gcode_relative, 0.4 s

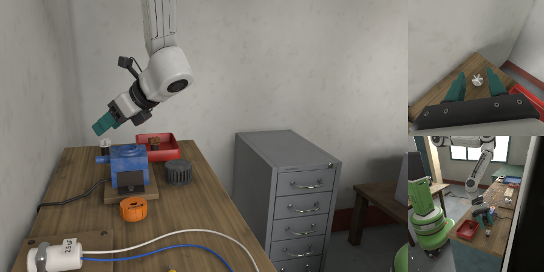R 824 -305 861, 63 -47 -62, -60 -80 0, 48. Camera 789 489 1100, -23 -92 -32, -97 24 2

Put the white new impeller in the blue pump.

G91 G1 X7.9 Y-4.5 Z-23.5
